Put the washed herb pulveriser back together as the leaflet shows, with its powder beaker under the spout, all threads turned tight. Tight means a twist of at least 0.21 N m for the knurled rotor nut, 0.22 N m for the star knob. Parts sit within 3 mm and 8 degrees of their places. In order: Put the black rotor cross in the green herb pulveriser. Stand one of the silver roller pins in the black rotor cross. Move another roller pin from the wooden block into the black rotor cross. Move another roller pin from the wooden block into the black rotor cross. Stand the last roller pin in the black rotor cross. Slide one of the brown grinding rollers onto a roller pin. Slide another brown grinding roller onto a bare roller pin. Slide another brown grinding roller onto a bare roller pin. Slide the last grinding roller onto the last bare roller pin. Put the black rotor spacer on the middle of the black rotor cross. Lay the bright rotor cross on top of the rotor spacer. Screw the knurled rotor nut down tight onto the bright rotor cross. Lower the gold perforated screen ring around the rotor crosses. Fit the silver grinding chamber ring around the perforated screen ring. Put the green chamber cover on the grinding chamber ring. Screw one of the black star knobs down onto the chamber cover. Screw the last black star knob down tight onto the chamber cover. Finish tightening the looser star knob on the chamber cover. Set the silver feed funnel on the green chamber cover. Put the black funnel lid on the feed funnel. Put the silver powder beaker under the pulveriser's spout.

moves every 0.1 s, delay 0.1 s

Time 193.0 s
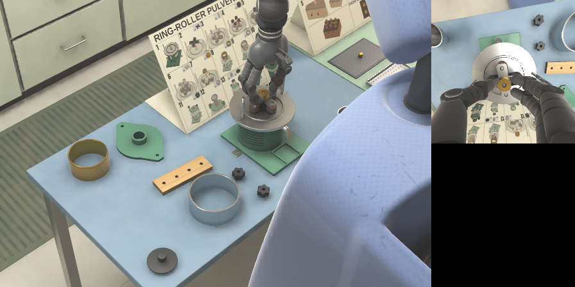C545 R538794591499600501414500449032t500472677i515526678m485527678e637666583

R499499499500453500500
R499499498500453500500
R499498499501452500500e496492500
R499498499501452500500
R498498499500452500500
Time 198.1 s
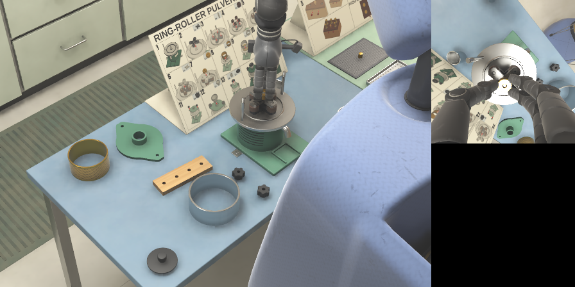C545 R538795592500600499480499402019t500479676i515520677m485521678e637668583

R501499497500548500500e506509500
R501498497500548500500
R500499497500547500500
R500498497500547500500
R500498497500547500500
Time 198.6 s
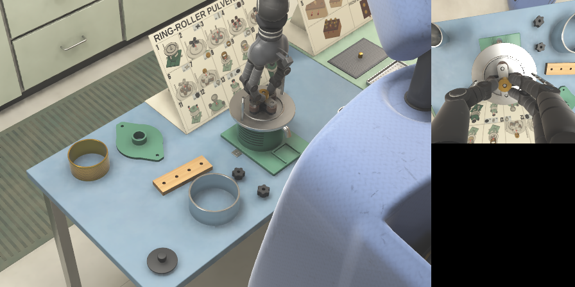C545 R539795591500600499415499448019t500479676i515520677m485521678e640673583

R499498497500546500500
R499498497500546500500e500503501
R499498497500547500500
R498498497500547500500
R498498497500546500500e500508500
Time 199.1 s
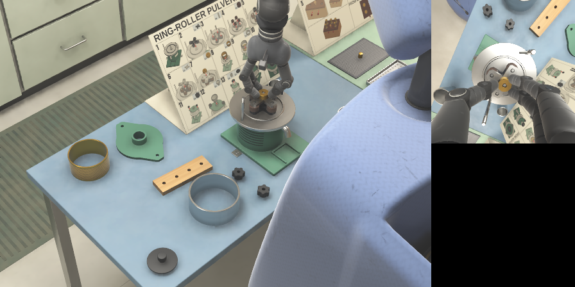C545 R538795590499600500409499542019t500479676i515520677m485521678e641676583

R498499498500546500500
R498498498500544500500e500505500
R499498498500529500500
hold
hold
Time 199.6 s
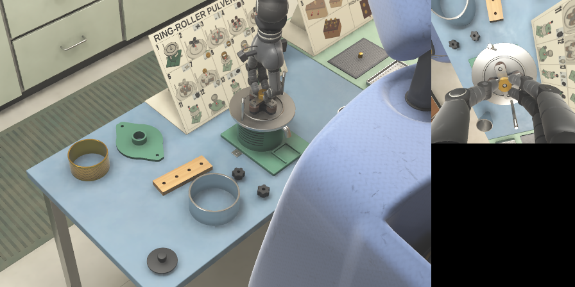C545 R538795590500600500461500592019t500479676i515520677m485521678e641679583

R499498499501500500500
hold
R499498498500500500500
Rt500508497i500496499m500494498
R499498499500499500500t500503499i500499499m500498499
R499498499500498500500t500499500i500501500m500501500e497494501
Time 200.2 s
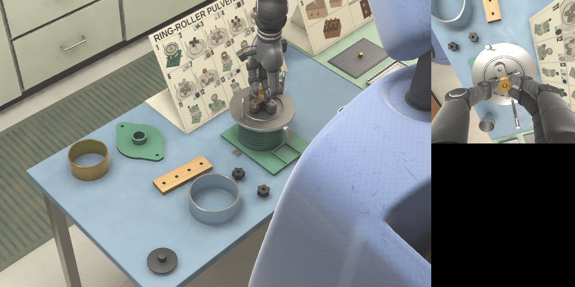C545 R538795590500600500465500594019t500479676i515520677m485521678e641679583

R499498499500496500500t500498500i500502500m500502500e496490502
R499498499500493500500t500497500i500503500m500503500
R500498498500485500500t500496500i500505500m500504500
R501498499500476500500i500503500m500504500
R501499499500466500500t500497500i500502500m500502500e498491500
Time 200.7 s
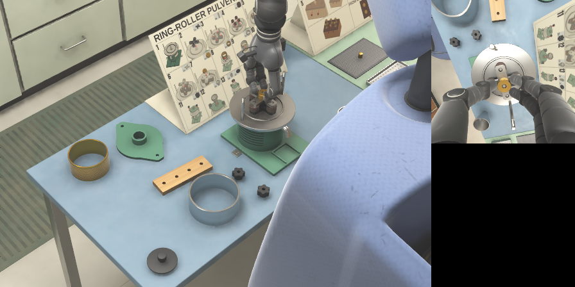C545 R538795590500600500457500590024t500476676i515522677m485524678e640676583

R501499499500457500500t500498500i500502501m500501500
R500497499500453500500e497492500
R501498499500453500500t500499500
R501499500500453500500e497494500
R501498500500452500500i500501500
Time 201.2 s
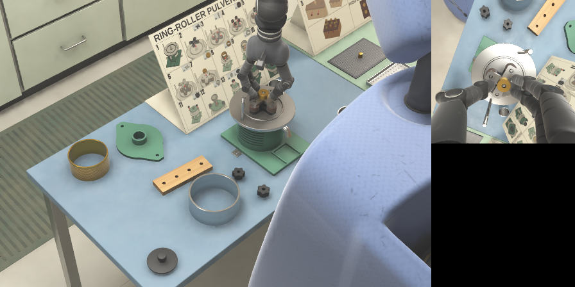C545 R538795590500600500404500529032t500472677i515526678m485527678e639671583

R500498500500452500500e497493500
R500499500501453500500
R499498500501453500500e496492501
R499498499500453500500
R499499499500454500500e495491500
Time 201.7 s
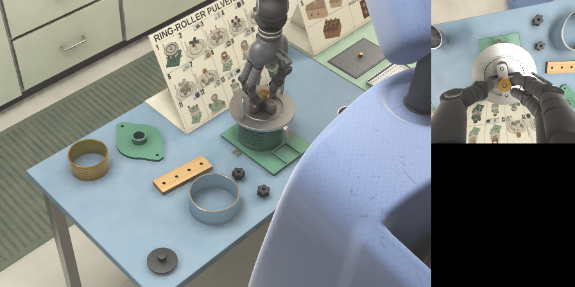C545 R538794591500600500418500443032t500472677i515527678m485527678e637667583

R500500499500456500500e499500500
R499497500500456500500
R499498499500454500500
R498499498500453500500
R498498499501453500500e495493500
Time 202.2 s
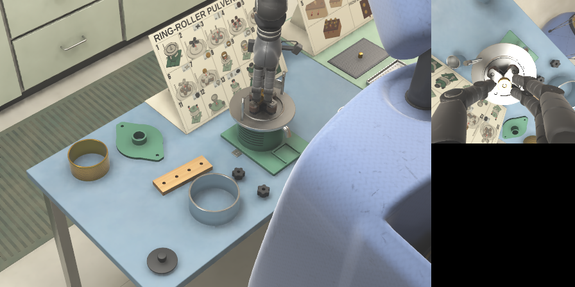C545 R538795591500600499491499400032t500472677i515527678m485526678e635664583

R499498499501452500500
R499498498500452500500e496492500
R498498498500453500500
R498498498500453500500e494491500
R499498498500453500500
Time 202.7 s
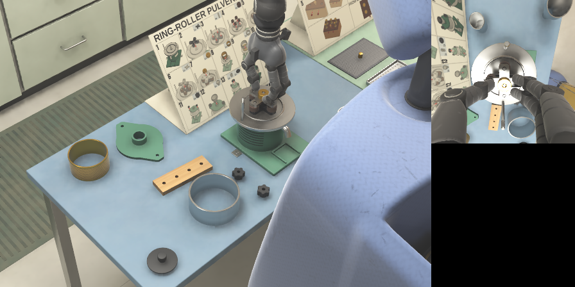C545 R537795591500600500572500431032t500472677i515527678m485526678e632659583

R499498497500452501500e495491499
R500499497500452500500
R499498498500453500500e494490499
R500498497500453500500
R500498497500453500500e495490499
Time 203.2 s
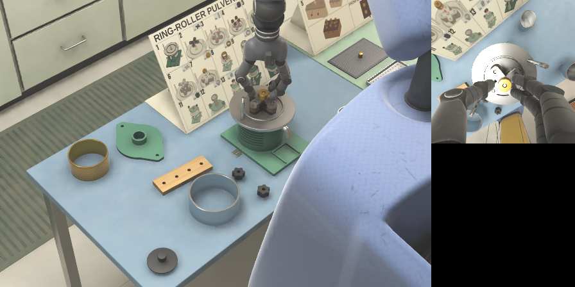C545 R537795591500600500599500514032t500472677i515527678m485526678e629653583

R500498498500467500500
R500498499500486500500
R500499499
hold
hold
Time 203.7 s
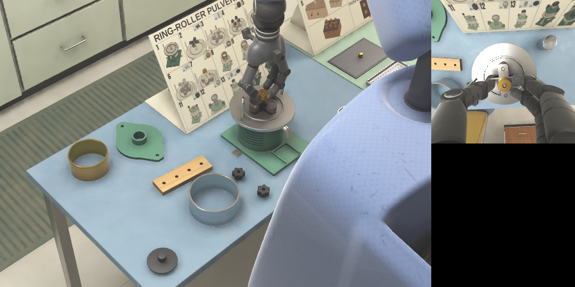C545 R537794591500600500581500559032t500472677i515527678m485526678e627649582

R500498498
hold
hold
R500498498500502500500t500502500i500499500m500499500
R500498498500504500500t500505500i500495500m500495500e506510501
R500499499500505500500e508516502
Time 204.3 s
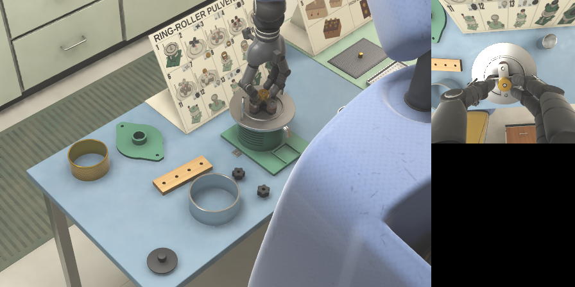C545 R537794590500600500582500557031t500473677i515527678m485526678e628649582

R500499499500508500500t500505500i500495500m500495500e507516502
R500499499500517500500t500505500i500495500m500495500
R499499499500527500500t500501500i500495500m500499500
R499498499500537500500t500504498i500497499m500497499
R500499500500545500500t500512495i500492496m500491496e505512501
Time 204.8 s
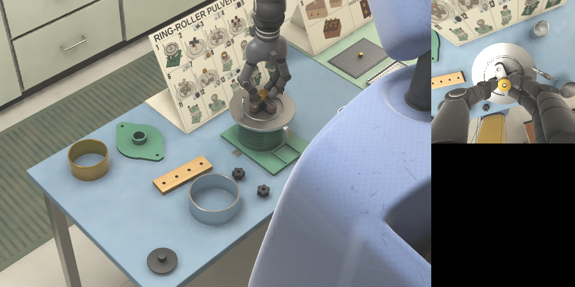C545 R537795591500600499596500527021t500478677i515521678m485521678e631656583

R500499500500548500500t500519492i500487494m500485494
R500498499501549500500t500519492i500486495m500484494e505511500
R501498499501549500500t500519492i500486495m500484494
R501498499500549500500
R501498499499549500500e503509500
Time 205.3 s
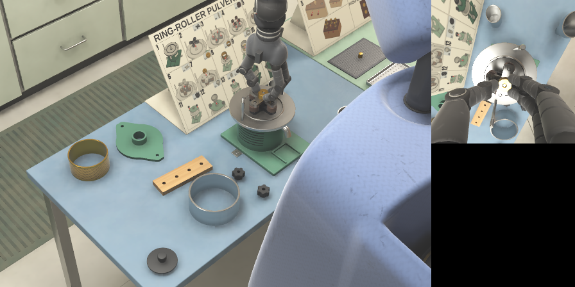C545 R537795591499600500585501447017t500480675i515519677m485520677e635661583

R501498498500548500500
R501498498500546499500
R501498498500544499500e500504501
R501499498500545500500e500500500
R501499498500547500500
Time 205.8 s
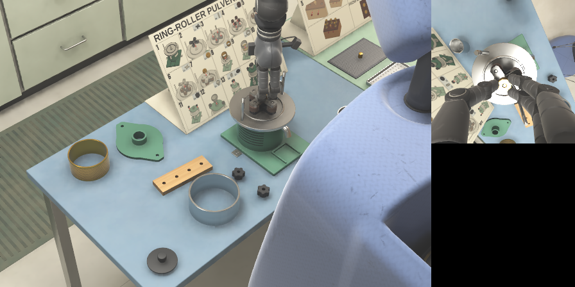C545 R538795591500600500504500400016t500480675i515519677m485520677e636665583

R501498497499548500500
R501499497499547500500e504511500
R500498497500541500500
R500498497500533500500
R500498497500529500500
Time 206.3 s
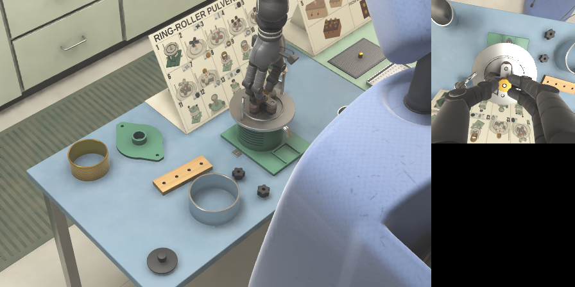C545 R538795591500600500433500426016t500480675i515519677m485520677e638669583

R500498497500527500500e500506500
R500498497500527500500
R500499497499527500500
R500498497499527500500e502504500
R500498497500527500500
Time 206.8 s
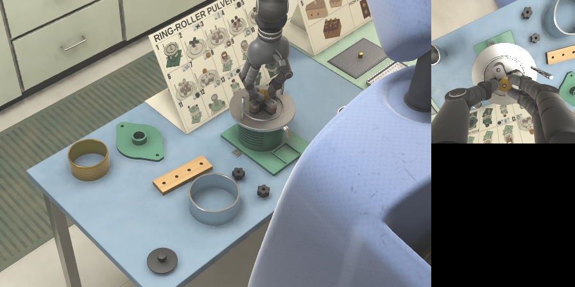C545 R539795591500600500403500475016t500480675i515519677m485520677e639672583

R499498497500527500500
R500498497500527500500
R500498497500527500500
R499498497500527501500
R499498497500527501500
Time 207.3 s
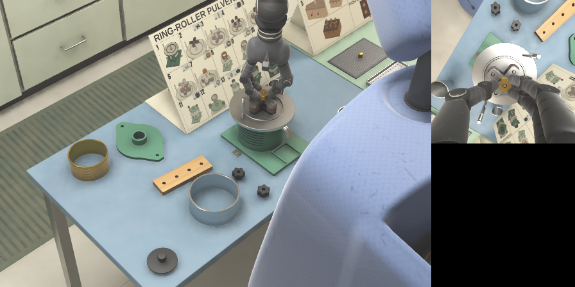C545 R538795590500600500403500526016t500480675i515519677m485520677e639674583

R499498497500527500500
R499498498500527500500
R499498498500527500500
R499498498500527500500
R499498498500527500500e497489501
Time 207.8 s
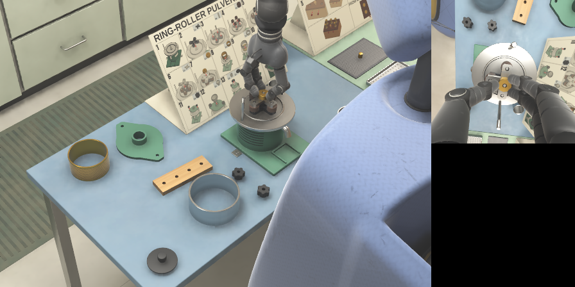C545 R538795590500600500429500570016t500480675i515519677m485520677e640678583

R499498498500527500500
R499498498500527500500
R499499498500521500500
Rm500482493
R500499499500498500500
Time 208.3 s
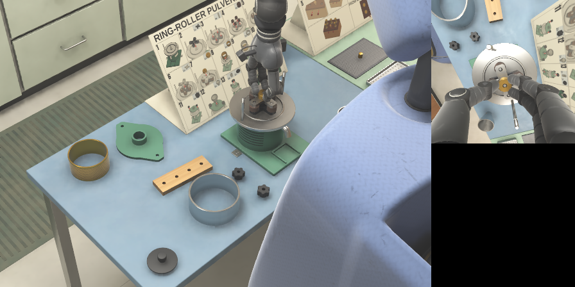C545 R538795590500600499463501593016t500481675i515518677m485521678e639676583

hold
hold
hold
hold
R500499499501505500500
R500499499501509500500
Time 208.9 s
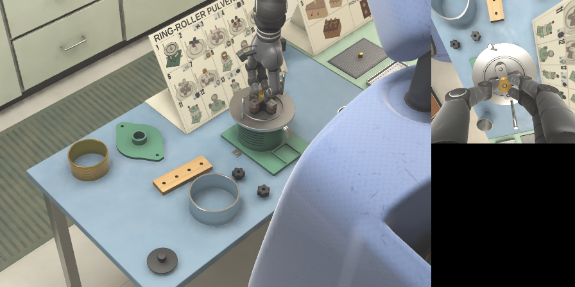C545 R538795590500600499462501592016t500481675i515518677m485521678e639676583

R500499499500508500500
hold
hold
hold
hold
R500499499501504500500
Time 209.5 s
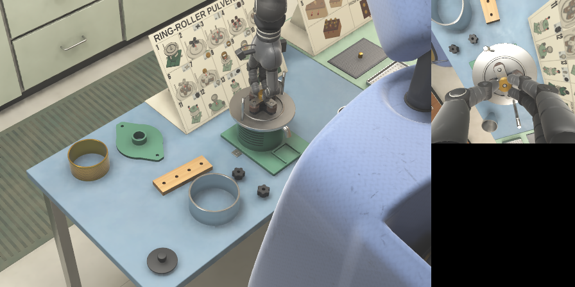C545 R538794590500600499469501595016t500481675i515517677m485521678e639677583

R500499499501507500500
hold
Rt500517493i500490496m500481493
R501500499500501500500
Rt500513495i500493497m500483494
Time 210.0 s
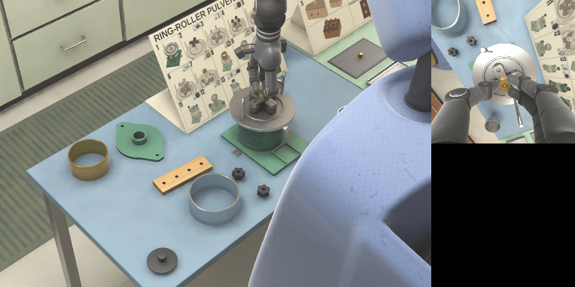C545 R538794590500600499475501597015t500481675i515516677m485521678e639677583

Rt500509497i500496499m500487495
R501500498t500506499i500499500m500490497
Rt500502500i500503501m500493498
Rt500501500i500503501m500494498
Ri500502500m500495498
R500501498500497500500t500501500i500499500m500498500
R500502498500493500500t500499500i500499500m500501500
R500502498500492500500t500498500i500501500m500502500
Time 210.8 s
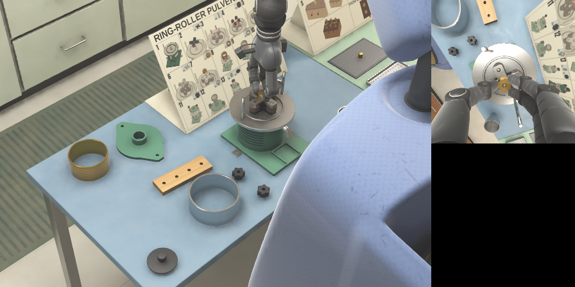C545 R538794590500600499472501596018t500480676i515518677m485522678e640677583

R500502498500491500500t500497500i500503500m500503500
R501501498500484500500t500496500i500504500m500504500e500497500
R501500499500476500500t500494500i500507501m500505500
R500498499500467500500i500507501m500502500
R500498498500461500500i500505501e499494501
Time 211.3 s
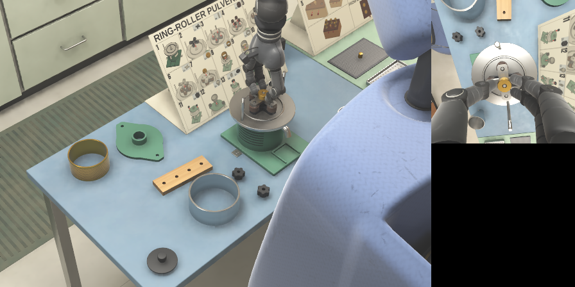C545 R538795590500600499443501582029t500474676i515524677m485527678e639676583

R500498498500459501500
R498498497500458501500i500502501
R496498495500457500500e497495501
R498499498500457500500i500499500e498492501
R500499500500458500500
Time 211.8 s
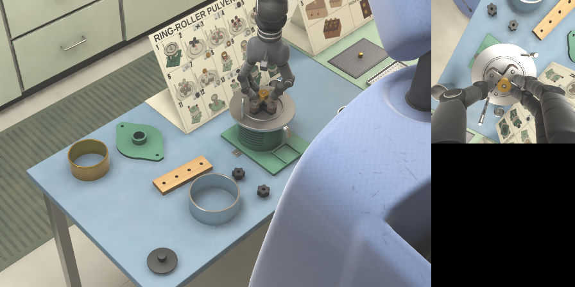C545 R538795590500600500402500518034t500471676i515529679m485526678e639672583

R501499500500461500500
R501499499500476500500
R501499499500492500500
Rm500501500
hold
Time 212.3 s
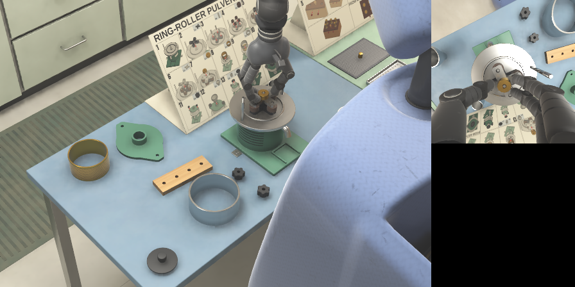C545 R539795591500600499404500473033t500471676i515527678m485527678e638670583

hold
Rt500504500i500495500m500496500
hold
Rt500504500i500495500m500496500
Rt500504500i500495500m500495500
Rt500504500i500495500
Rt500504500i500495500m500499500
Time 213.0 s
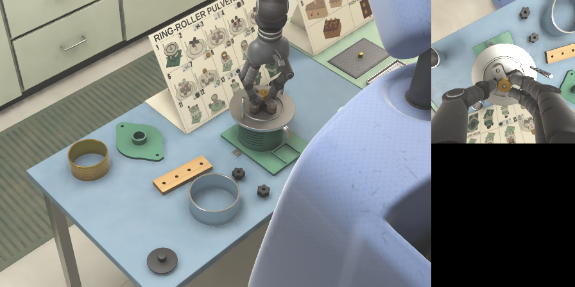C545 R539795591500600499404500473025t500475676i515523678m485523678e638670583

Rt500499500i500495500m500501500
Rt500503499i500497499m500497499
Rt500511496i500491497m500490497
Rt500519492i500486494m500484495
R500499499501505500500t500520491i500484493m500484494
R499498499501516500500t500520492
R499498499500524500500m500484494e501502500
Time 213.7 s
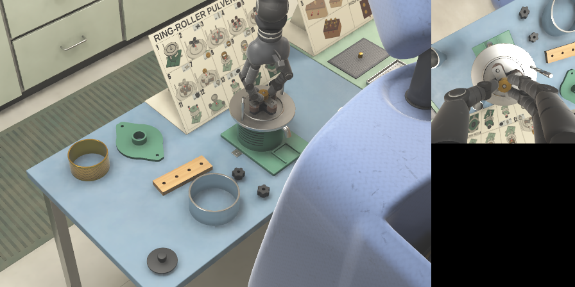C545 R538795591500600499403500476017t500479676i515518678m485521678e638670583

R499498499500526500500i500485494
R499498499500522500500
R499498499500516500500
R500498499500495500500
hold
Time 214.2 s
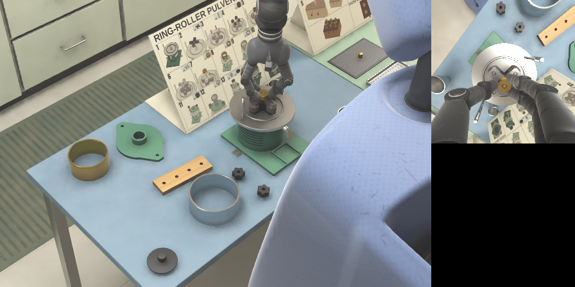C545 R538795590500600499401500514017t500479676i515517677m485521678e639672583

hold
hold
hold
R500499498500505500500
R500499498500509500500
R500498499500507500500
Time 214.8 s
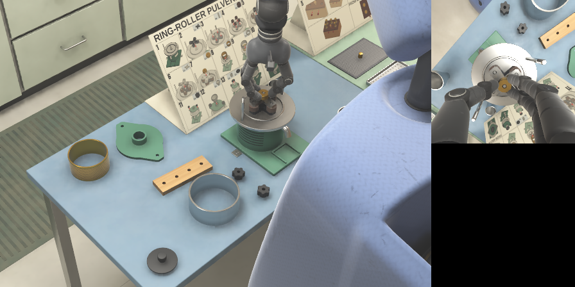C545 R538795590500600499400500508017t500480676i515517677m485521678e639672583

hold
hold
hold
hold
R500499498501506500500
R500499498501511500500
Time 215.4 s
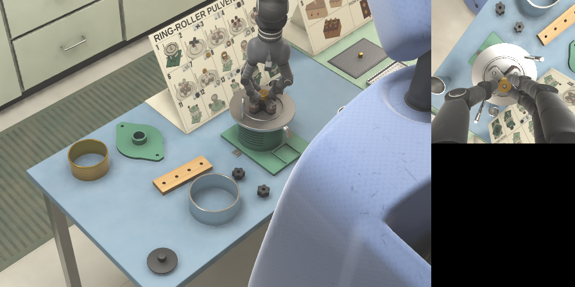C545 R538795590500600499401500513017t500480676i515518678m485521678e639672583

R500498499500509500500
Re500499500
hold
hold
hold
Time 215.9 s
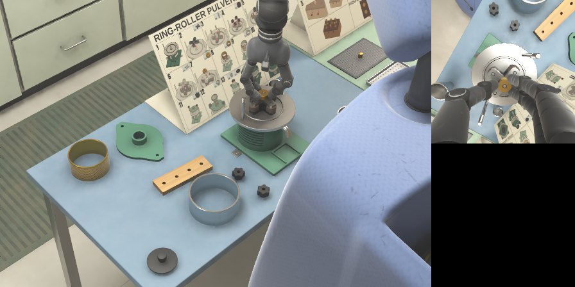C545 R538795590500600500403500523017t500480676i515517677m485521678e639672583

Rt500510496i500492497m500491497
Rt500499500i500499500m500500501
Rt500498500i500501500m500502500
Rt500498500i500503500m500503500
R500499499t500497500i500504500m500504500
Rt500492500i500510500m500508500
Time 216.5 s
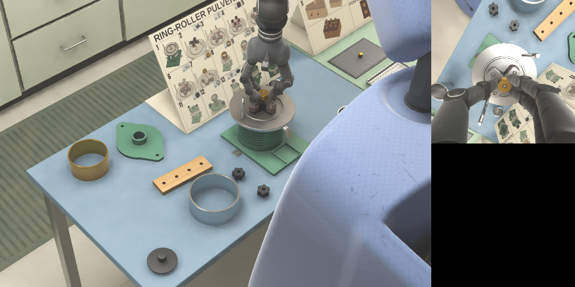C545 R538795590500600500403500524022t500477676i515519678m485523678e639672583

Rt500483501i500520500m500517500
Rt500477500i500529499m500524500
Rt500474500i500529499m500532499
Rt500473500i500529499m500541496
Rt500474500i500525500m500539496
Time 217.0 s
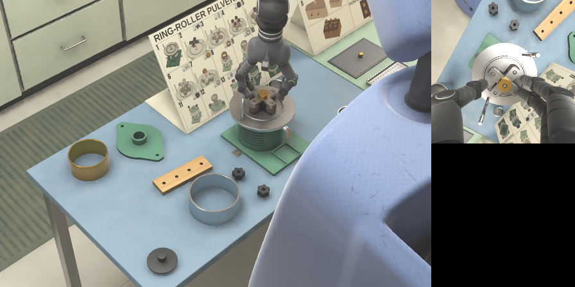C545 R539795590500600500403500524071t500454677i515547678m485547678e639672583

Rt500482500m500516500
Rt500490500m500500502
Rm500492503
hold
hold
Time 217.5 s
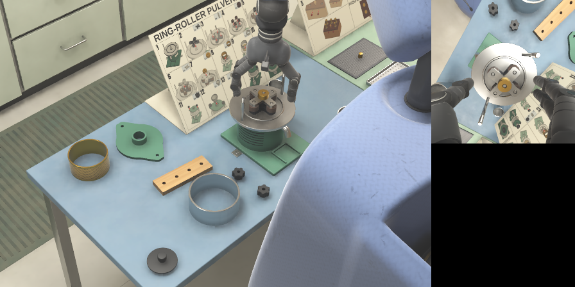C545 R538795590500600500403500524123t500428677i515572678m485575678e639672583

hold
Rm500499500
R500495499
R500490498
R496484497
R489479496e489480501
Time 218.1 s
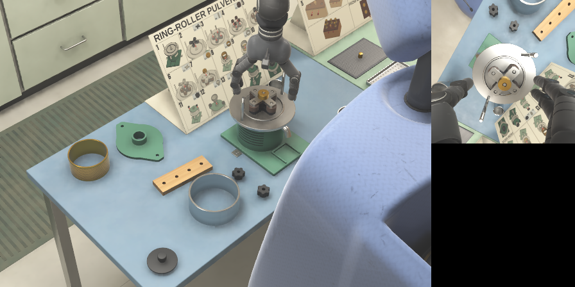C545 R538793590500600500403500524122t500427677i515572678m485572678e640671583

R476477493e476475503
R461478490e461481504
R449483487e450481504
R443485485e443480502
R441485484e443485500
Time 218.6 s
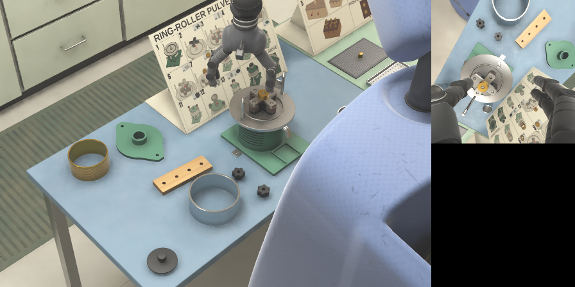C545 R522783586500600500403500524122t500427677i515572678m485572678e623660585

R441487484e444493498
R441489484e445498496
R441490484e443499493
R440493484e443501491
R439495484e443504489
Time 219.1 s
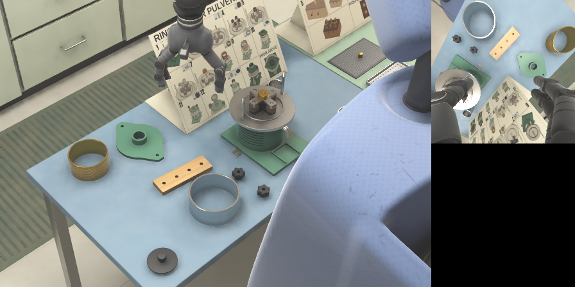C545 R490777579500600499403500524122t500427677i515572678m485572678e591655582

R439498484e442506486
R440499483
R440499484
R440499484e443507477
R441504484
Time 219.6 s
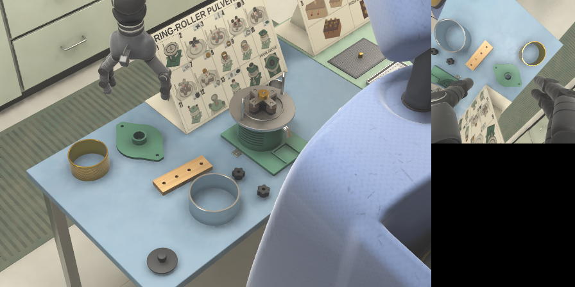C545 R453777570500600499403501524122t500427677i515572678m485572678e559657574

R442511484
R449525486
R460540490e455531473
R472551493502500501500
R482555495
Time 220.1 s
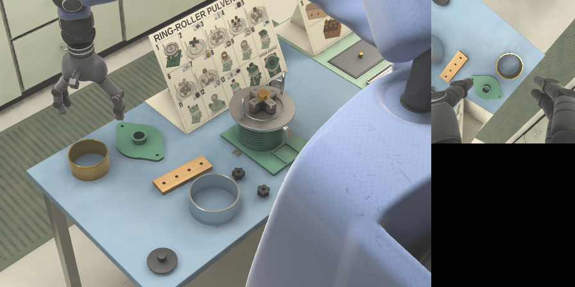C545 R426791564501600499403501524122t500427677i515572678m485572678e530666559

R490552496
R495544498
R498533499
R500523499e494518494
R501515499e495511495
